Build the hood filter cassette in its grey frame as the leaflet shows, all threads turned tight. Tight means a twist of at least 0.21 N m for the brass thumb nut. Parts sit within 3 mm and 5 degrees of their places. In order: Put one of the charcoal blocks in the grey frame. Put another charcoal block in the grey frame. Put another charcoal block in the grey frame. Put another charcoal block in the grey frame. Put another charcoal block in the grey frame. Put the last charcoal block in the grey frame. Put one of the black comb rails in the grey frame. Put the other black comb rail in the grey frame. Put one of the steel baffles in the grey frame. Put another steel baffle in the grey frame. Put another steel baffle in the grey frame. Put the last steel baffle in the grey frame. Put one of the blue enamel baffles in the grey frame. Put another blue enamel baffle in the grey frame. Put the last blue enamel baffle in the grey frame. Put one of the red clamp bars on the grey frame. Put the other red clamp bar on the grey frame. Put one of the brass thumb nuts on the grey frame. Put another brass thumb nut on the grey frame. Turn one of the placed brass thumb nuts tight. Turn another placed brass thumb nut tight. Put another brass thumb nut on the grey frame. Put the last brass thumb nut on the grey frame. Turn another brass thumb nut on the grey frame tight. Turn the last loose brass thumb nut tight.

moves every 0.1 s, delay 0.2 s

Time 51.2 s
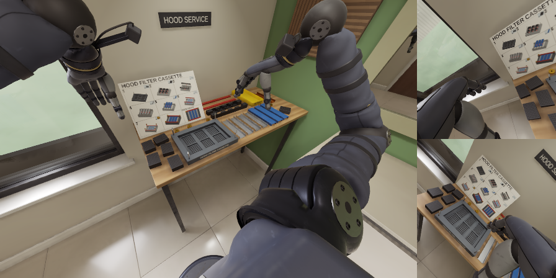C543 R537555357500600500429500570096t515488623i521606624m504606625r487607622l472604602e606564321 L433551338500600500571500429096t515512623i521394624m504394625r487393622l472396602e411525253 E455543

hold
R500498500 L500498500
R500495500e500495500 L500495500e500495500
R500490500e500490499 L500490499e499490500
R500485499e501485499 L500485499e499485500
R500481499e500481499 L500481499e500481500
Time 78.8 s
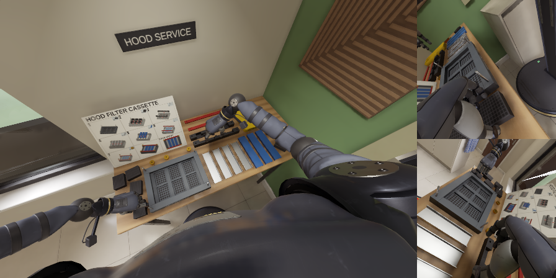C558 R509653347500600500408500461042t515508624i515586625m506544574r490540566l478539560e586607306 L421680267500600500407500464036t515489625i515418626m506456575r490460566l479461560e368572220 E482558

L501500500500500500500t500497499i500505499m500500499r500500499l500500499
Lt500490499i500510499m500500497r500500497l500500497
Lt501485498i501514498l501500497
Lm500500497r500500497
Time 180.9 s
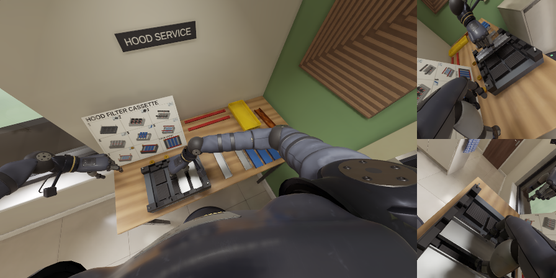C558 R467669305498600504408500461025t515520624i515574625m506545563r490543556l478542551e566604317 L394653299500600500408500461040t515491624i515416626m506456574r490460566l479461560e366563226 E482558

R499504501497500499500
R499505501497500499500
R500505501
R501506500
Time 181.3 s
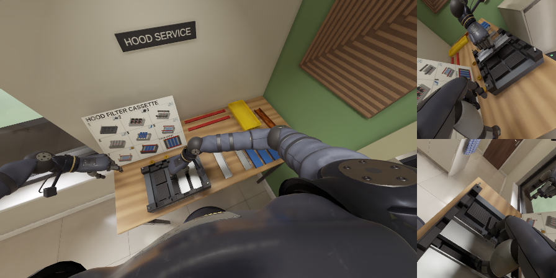C558 R467671305499600500408500461025t515520624i515574625m506545563r490543556l478542551e565605316 L394653299500600500408500461040t515491624i515416626m506456574r490460566l479461560e366563226 E482558

R501506500
R500505500
R500503500
hold
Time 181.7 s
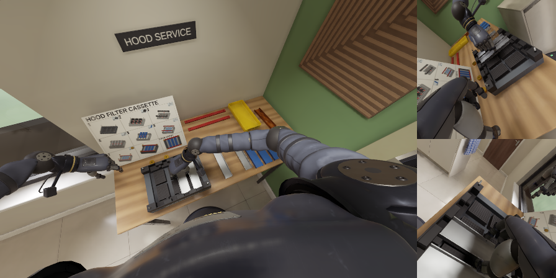C558 R467674305500600500408500461025t515520624i515574625m506545563r490543556l478542551e565605316 L394653299500600500408500461040t515491624i515416626m506456574r490460566l479461560e366563226 E482558

hold
Rt501509499i501491499
Rt500503500i500497500
Rt500499500i500501500
Rt500498500i500502500
Rt500498500i500502500
Rt500498500
R501499500
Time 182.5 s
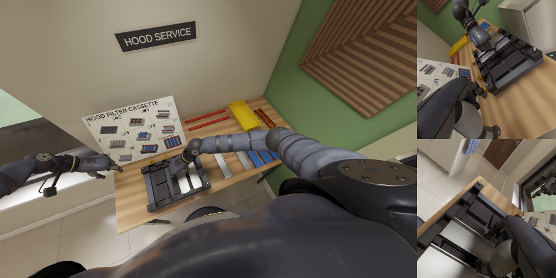C558 R467674305500600500408500461027t515518625i515576625m506545563r490543556l478542551e565606316 L394653299500600500408500461040t515491624i515416626m506456574r490460566l479461560e366563226 E482558

R501492500
R501484501t500498500
R504475502
R509472503t500496500i500503500m500499505r500499504l500498504
R519481507t500497500m500498507r500499503l500499503
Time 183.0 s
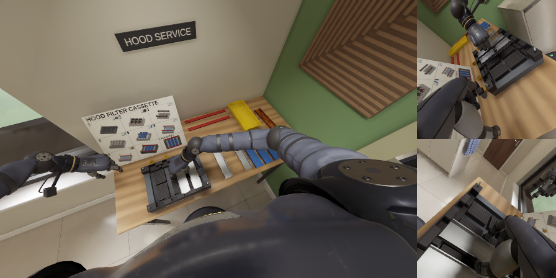C558 R467670305500600500408500461029t515516624i515577626m506545563r490543556l478542551e565605317 L394653299500600500408500461040t515491624i515416626m506456574r490460566l479461560e366563226 E482558

R530493512i500503500m500498508r500498507l501498506
R539504515m500500506r500499504
R545511517m500501504l500500503
R548515518r500500502l500500502
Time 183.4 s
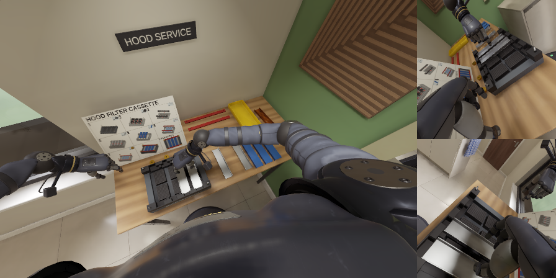C558 R473662308500600500408500461033t515514624i515579626m506543569r490542559l478541554e574600319 L394653299500600500408500461040t515491624i515416626m506456574r490460566l479461560e367563226 E482558

R548515518r500500502
R547515519m500500501r500500502l501499502
R547515519500501499500r500500502e528487491
R545515517
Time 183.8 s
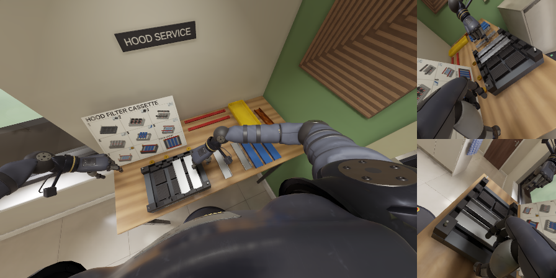C558 R493667315500600500408500461034t515513624i515580626m506544573r490541563l478540558e590595314 L394653299500600500408500461040t515491624i515416626m506456574r490460566l479461560e366563226 E482558

R541513516
R531510512500500500500
R520506508
R509502504
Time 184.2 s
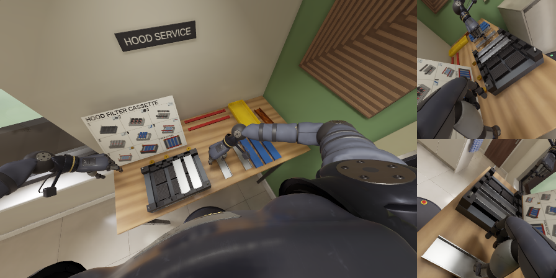C558 R513673323500600500408500462034t515513624i515580626m506544574r490541566l479539559e601591310 L394653299500600500408500461040t515491624i515416626m506456574r490460566l479461560e366563226 E482558

hold
hold
hold
R499504499
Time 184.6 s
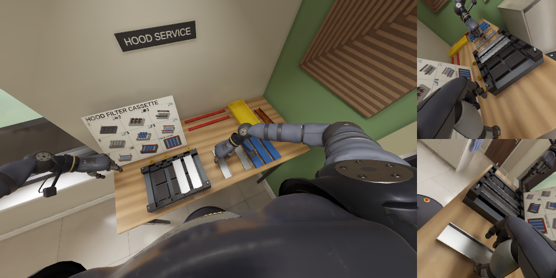C558 R520676327500600500408500462034t515513624i515580626m506544574r490541566l479539559e604590308 L394653299500600500408500461040t515491624i515416626m506456574r490460566l479461560e366563226 E482558

R498509499
R499514499500499500500
R500515500
R499512500
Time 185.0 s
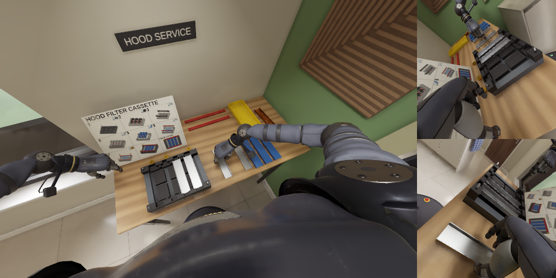C558 R520677326500600500408500462034t515513624i515580626m506544574r490541566l479539559e603591309 L394653299500600500408500461040t515491624i515416626m506456574r490460566l479461560e366563226 E482558

R500508500t500504500i500496500
Rt500505500i500495500
R500501500501501500500t500505500i500495500
Rt500505500i500494500
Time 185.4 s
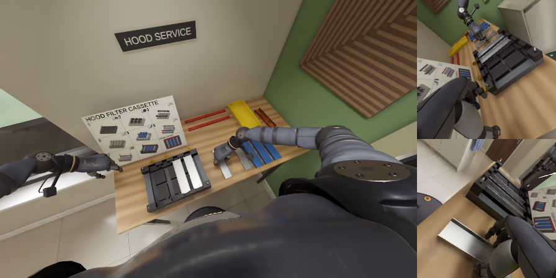C558 R520683326500600500408500461033t515514624i515579626m506544574r490541566l479539559e601594308 L394653299500600500408500461040t515491624i515416626m506456574r490460566l479461560e366563226 E482558

R500500500500500500500t500499500i500494500
Rt500501500i500498500
Rt501506499i501495499m500500499r500500499
Rt501512498i501492498m500500497r500500497l500500498
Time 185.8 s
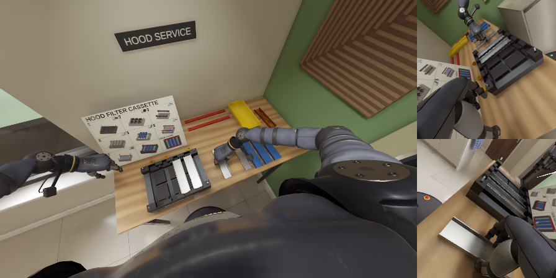C558 R520683326500600500408500462026t515518625i515574626m506544574r490541566l479539559e601594308 L394653299500600500408500461040t515491624i515416626m506456574r490460566l479461560e366563226 E482558

Rt501513498i501489498l501500497
R500498499m500500497r500500497
R500491499t500512498i501488498m500500497r500500497l501501497
R500481500m500500497
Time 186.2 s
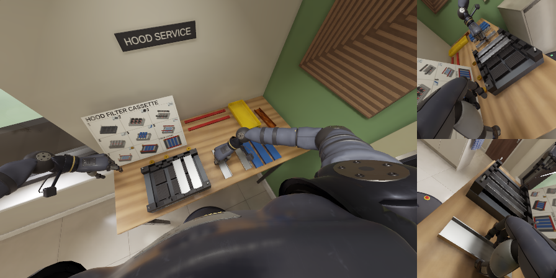C558 R520683326500600500408500462025t515519624i515573625m506544572r490540563l479539558e601594308 L394653299500600500408500461040t515491624i515416626m506456574r490460566l479461560e366563226 E482558

R499468500m500500497r500500497l500500498
R496458498t501512498m500500497l500500498e510479506
R488460496m500500497r500501497l500500498
R479469491
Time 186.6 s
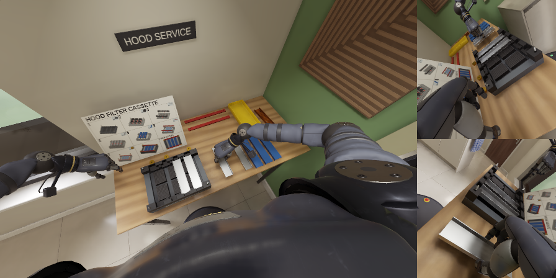C558 R519673326500600500408500462024t515519624i515573625m506544568r490540560l479539554e603590308 L394653299500600500408500461040t515491624i515416626m506456574r490460566l479461560e366563226 E482558

R468480487m500500497r500501498l500501498
R460488485
R455494482500499500500
R452497481m500501499r499501499l500501499
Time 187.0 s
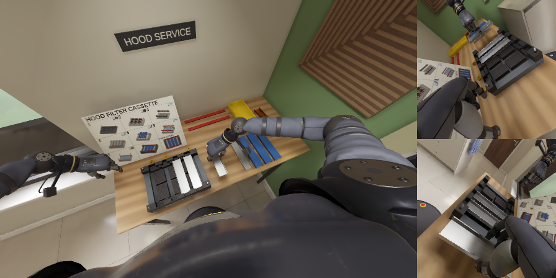C558 R511661323500600500408500462024t515519624i515573625m506544565r490541557l479540552e602586312 L394653299500600500408500461040t515491624i515416626m506456574r490460566l479461560e366563226 E482558

R451498481501500501500
R451498481e460515511
R451498480
R451497480
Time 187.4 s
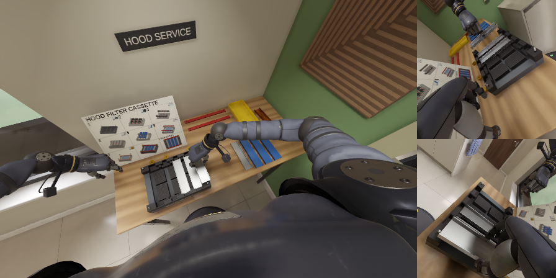C558 R487660313500600501408500461025t515519624i515573625m506545563r490542556l478541551e588594317 L394653299500600500408500461040t515491624i515416626m506456574r490460566l479461560e366563226 E482558

R452498481
R453498482
R459501484
R467505486501500501500
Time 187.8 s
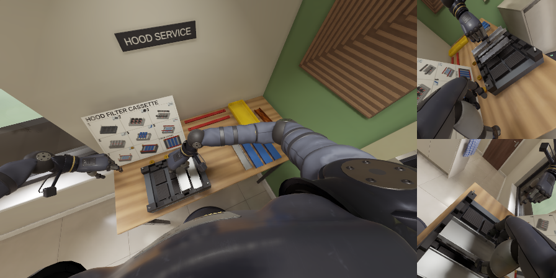C558 R466659305500600501408500461025t515519624i515573625m506545563r490542556l478541551e568600320 L394653299500600500408500461040t515491624i515416626m506456574r490460566l479461560e366563226 E482558

R479510491
R490514495
R497513498
R500509499
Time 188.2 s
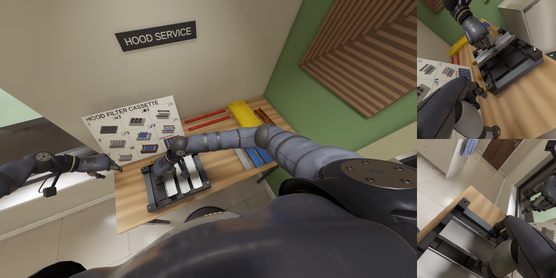C558 R453662300500600502408500461025t515519624i515573625m506545563r490542556l478541551e554604318 L394653299500600500408500461040t515491624i515416626m506456574r490460566l479461560e367563226 E482558

R501504500
hold
hold
hold
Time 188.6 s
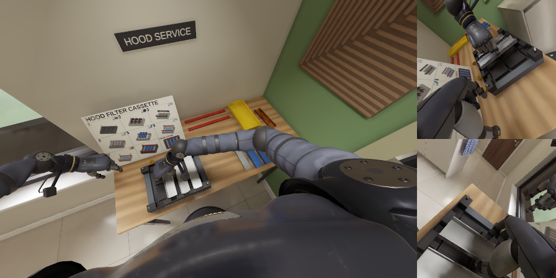C558 R453666299499600502408500461025t515519624i515573625m506545563r490542556l478541551e552606316 L394653299500600500408500461040t515491624i515416626m506456574r490460566l479461560e366563226 E482558

R500502500501500500500
R500504501503500501500
R500505500
R500506499502500500500
R501505499501500500500
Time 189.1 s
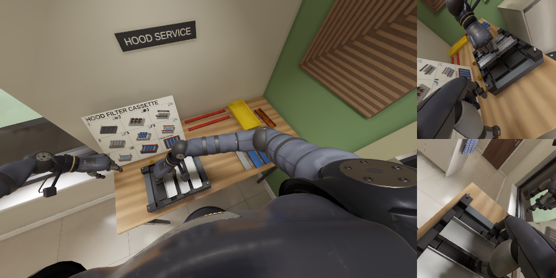C558 R453667299499600503408500461025t515519624i515573625m506545563r490542556l478541551e553606316 L394653299500600500408500461040t515491624i515416626m506456574r490460566l479461560e366563226 E482558

R501503498
R501503499498500500500
R500503500497500499500
R499504502498500499500
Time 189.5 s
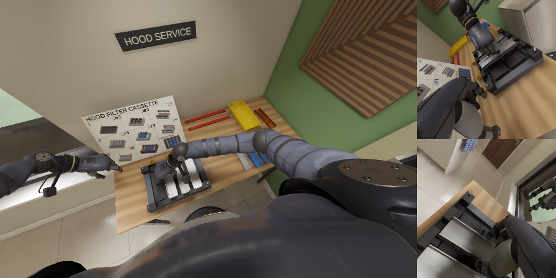C558 R453669299498600505408500461025t515519624i515573625m506545563r490542556l478541551e553607315 L394653299500600500408500461040t515491624i515416626m506456574r490460566l479461560e366563226 E482558

R499505502498500499500
R500506501
R500506500
R500505500
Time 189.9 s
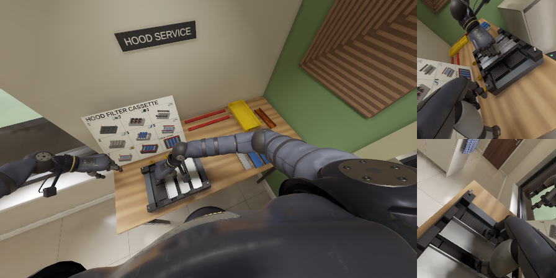C558 R453671299500600501408500461025t515519624i515573625m506545563r490542556l478541551e552608315 L394653299500600500408500461040t515491624i515416626m506456574r490460566l479461560e366563226 E482558

R501505500
hold
R500501500
hold
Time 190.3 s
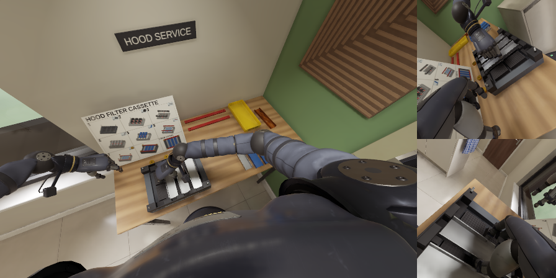C558 R453674299500600501408500461025t515519624i515573625m506545563r490542556l478541551e551608314 L394653299500600500408500461040t515491624i515416626m506456574r490460566l479461560e366563226 E482558

hold
Rt500509499i501491499r500501500
Rt500503500i500497500
Rt500499500i500501500r500499500
Rt500498500i500502500r500499500
Rt500497500i500503500
hold
R501499500
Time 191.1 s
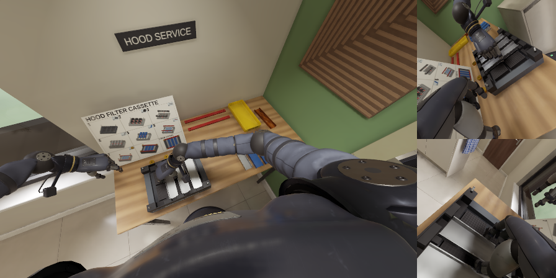C558 R453674299500600501408500461027t515518624i515575626m506545563r490542556l478541551e551608314 L394653299500600500408500461040t515491624i515416626m506456574r490460566l479461560e366563226 E482558

R501494500t500497500
R501488500t500497500
R504482502i500501500m500500501l500500501
R509478504i500502500m500499504r500500503l500500502e510488510
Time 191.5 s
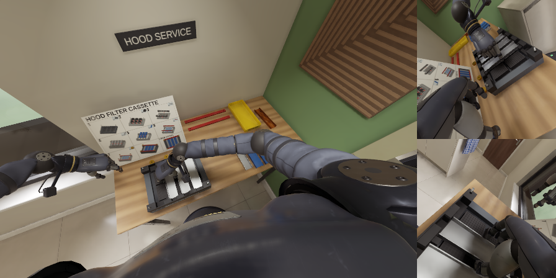C558 R453672299500600501408500461030t515516624i515577626m506545563r490542556l478541551e551608314 L394653299500600500408500461040t515491624i515416626m506456574r490460566l479461560e366563226 E482558

R519483508m500498507r500499504l500499503
R529491511m500499507r500497504l501498505
R539499515t500501500m500500506r500499506l501499503
R545503518499499500500m500501504
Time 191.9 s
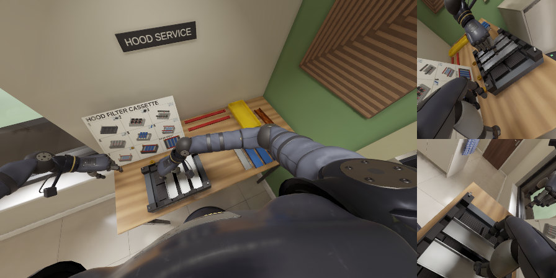C558 R459665302500600501408500461031t515515624i515578626m506543568r490541559l478541553e557604318 L394653299500600500408500461040t515491624i515416626m506456574r490460566l479461560e367563226 E482558

R548506518m500500503l500500502
R548507519m500500502r500500502
R548507519r500500502
R548506519l501500502
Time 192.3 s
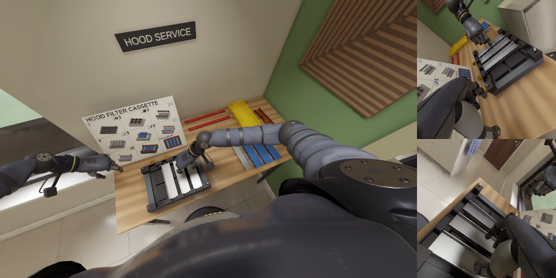C558 R478667310500600501408500460031t515515624i515579626m506543573r490540564l478540557e574600318 L394653299500600500408500461040t515491624i515416626m506456574r490460566l479461560e366564226 E482558

R548507519
R548507519
R548507519
R548506519
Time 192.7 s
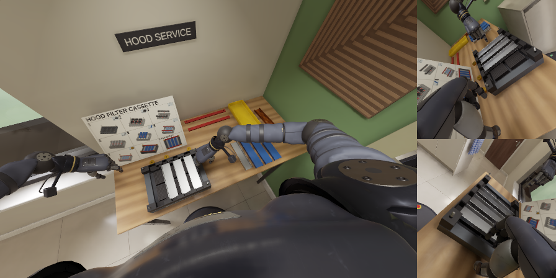C558 R500670318500600500408500460031t515515624i515579626m506543574r490540566l479540559e591595315 L394653299500600500408500461040t515491624i515416626m506456574r490460566l479461560e366564226 E482558

R547506519e524485491
R547507519499500499500
R548507519
R548506519
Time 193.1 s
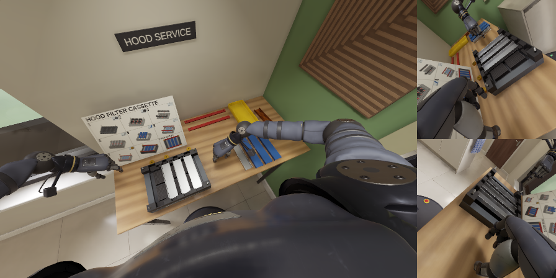C558 R521672327500600500408500460031t515515624i515579626m506543574r490540566l479540559e603588310 L394653299500600500408500461040t515491624i515416626m506456574r490460566l479461560e366563226 E482558

R546506518
R541506516
R530504512
R519503507
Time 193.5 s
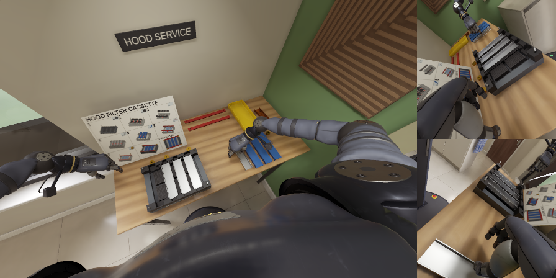C558 R541675335500600499408500460031t515515624i515579626m506543574r490540566l479540559e611584305 L394653299500600500408500461040t515491624i515416626m506456574r490460566l479461560e366563226 E482558

R509501504
hold
hold
R499503500t500499500
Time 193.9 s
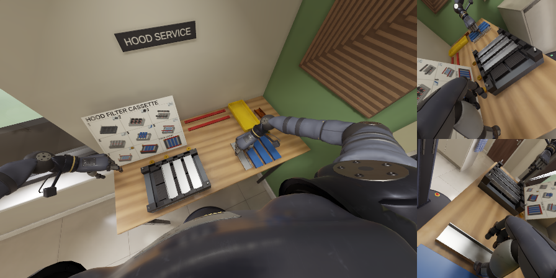C558 R548676338500600499408500460031t515515624i515579626m506543574r490540566l479540559e613583304 L394653299500600500408500461040t515491624i515416626m506456574r490460566l479461560e366563226 E482558

R499508500500501500500
R500513499
R500515499501501500500
R499513500e496504502
R499508500t500504500i500495500
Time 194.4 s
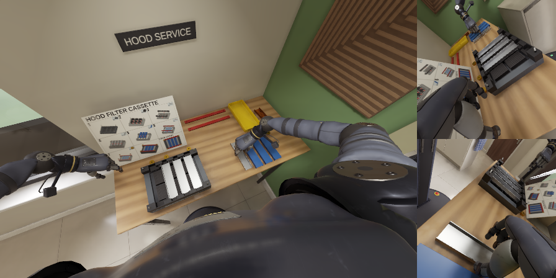C558 R548678338500600499408500461031t515515624i515579626m506543574r490540566l479540559e611585304 L394653299500600500408500461040t515491624i515416626m506456574r490460566l479461560e366563226 E482558

R499503500t500505500i500494500
R500501499500501500500t500501500i500494500
Rt500499500i500493500
R500500500500500500500t500503499i501495499
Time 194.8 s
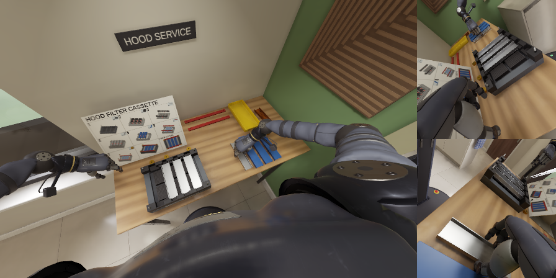C558 R548683338500600500408501462028t515517625i515575626m506543574r490540566l479540559e610587304 L394653299500600500408500461040t515491624i515416626m506456574r490460566l479461560e366563226 E482558

Rt500509499i501493498m500500498r500500498l500500499
Rt501515498i501490498m500500497r500500497l500500497
R500500500i501490498m500500497
Ri501489498m500500497r500500497l501501498
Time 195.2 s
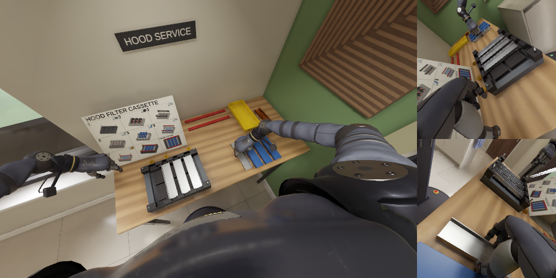C558 R548683338500600500407501462026t515516624i515572625m506543574r490540566l479540559e610587304 L394653299500600500408500461040t515491624i515416626m506456574r490460566l479461560e366563226 E482558

R500498500t501512498i502488497m500500497r500500497l501501498
R500489500m500500497l501501498
R500478500i501488498m500500497r500500497l500500498
R496467498
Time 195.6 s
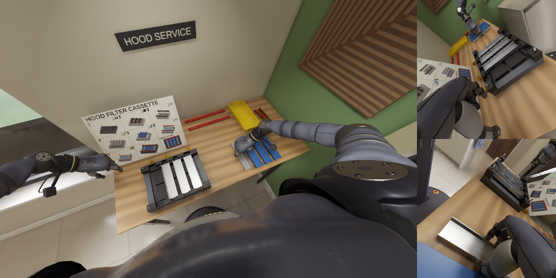C558 R548682338500600500407501462025t515518624i515572625m506543569r490540562l479541555e610587304 L394653299500600500408500461040t515491624i515416626m506456574r490460566l479461560e366563226 E482558

R490460496m500500497r500501497l500500498
R479465491
R468476487m500500497r500501498l500501498
R458487483e491502510
